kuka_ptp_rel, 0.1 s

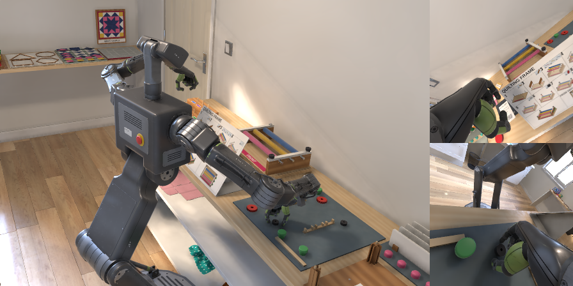R joints 30 65 -44 80 104 -92 -118, 339 -398 821, -1 0 -100, -53 85 1, 25, tips 15 19 124, 15 74 126, 6 44 74, -10 40 66, -21 39 60. L joints 83 73 -49 126 86 -89 36, 400 267 1168, 0 -1 -100, -96 27 0, 16, tips 17 -26 107, 17 -69 108, 6 -44 74, -10 -40 66, -22 -39 60. Torso joints 460. Base. Camera -839 -1244 1857, 62 65 -44, 74 -67 6

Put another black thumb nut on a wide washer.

R: PTP_REL {A1 0.11, A2 -0.05, A3 0.02, A4 0.08, A5 -0.02, A6 -0.08, A7 0.17}
R: GRIP(17.5)
R: SET_thumb({thumb_x 0.0, thumb_y 1.2, thumb_z 0.0})
R: SET_index({index_x 0.0, index_y -1.6, index_z 0.0})
